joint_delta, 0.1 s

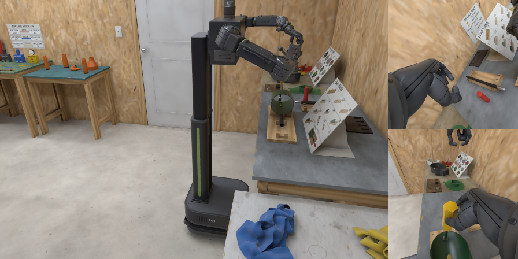R joints 65 21 -79 107 76 -51 35, 379 128 1149, -44 30 -85, 57 82 0, 12, tips 13 24 104, 12 59 105, 5 38 53, -9 36 47, -18 35 43. L joints 78 96 -75 118 101 -43 -12, 460 362 1251, 18 -11 -98, -85 49 -21, 8, tips 15 -25 90, 15 -54 92, 5 -36 62, -8 -34 55, -18 -33 50. Torso joints 925. Base. Camera 270 -1672 1595, -23 87 -43, 97 24 -3

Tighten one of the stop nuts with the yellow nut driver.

R496500498497498503496488t505537480i510456473m500500500r500499500l501499501 L500500500500500500500499t500500500i500500500m500500500r500500500l500500499 B500500500
